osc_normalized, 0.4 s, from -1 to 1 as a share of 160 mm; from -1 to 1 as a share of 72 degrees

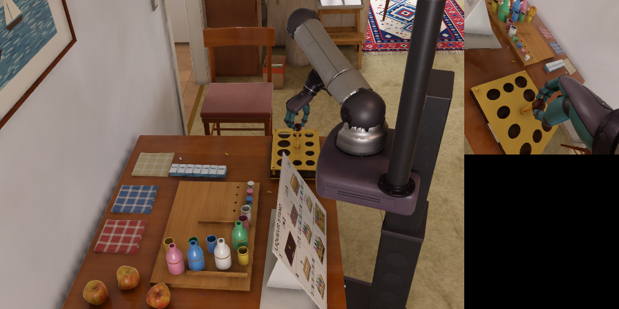R 342 -370 161, 0 0 -100, 71 71 0, 22, tips 14 28 124, 24 65 125, 6 65 125, -10 40 61, -21 40 55. Base. Camera -72 1106 1200, 34 -72 -61, -92 -38 -7

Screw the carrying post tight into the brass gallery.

[0.000, 0.006, 0.001, 0.000, 0.007, -0.612, 0.85, 0.000, 0.000, 0.000, 0.000, 0.000, 0.000, 0.000, 0.000, 0.000, 0.001, 0.005, -0.025, -0.005, 0.003, -0.016, 0.000, 0.000, 0.000]
